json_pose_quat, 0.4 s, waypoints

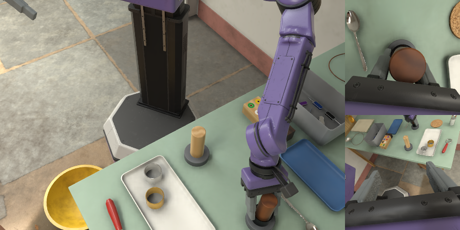R 420 -38 394, 0 82 -58, 99 -9 -12, 94. L 562 580 51, 32 22 -92, 57 -82 0, 47. Camera 969 518 857, -58 -25 -78, -39 92 0
{"right": {"position": [0.420, -0.038, 0.394], "rotation": [0.349, -0.675, -0.576, -0.301], "gripper": 0.094}, "left": {"position": [0.562, 0.580, 0.051], "rotation": [0.058, -0.937, -0.290, -0.188], "gripper": 0.047}}

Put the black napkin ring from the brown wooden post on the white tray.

{"right": {"position": [0.419, -0.038, 0.394]}, "left": {"position": [0.566, 0.571, 0.166], "rotation": [0.055, -0.941, -0.274, -0.190], "gripper": 0.039}}
